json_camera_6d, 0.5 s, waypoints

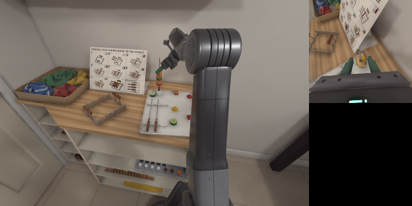R 31 -201 816, -57 36 73, 51 -54 67, 45. Base. Head 40 39. Camera 673, 0 -78 -63
{"arm": {"position": [0.031, -0.201, 0.816], "rotation": [-0.640, -0.758, -0.124, 0.510, -0.541, 0.669], "gripper": 0.045}, "base": [0.000, 0.000, 0.000], "head": [0.691, 0.681]}

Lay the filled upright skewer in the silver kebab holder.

{"arm": {"position": [0.063, -0.185, 0.806], "rotation": [-0.615, -0.772, -0.161, 0.502, -0.541, 0.675], "gripper": 0.030}, "base": [0.000, 0.000, 0.000], "head": [0.689, 0.681]}
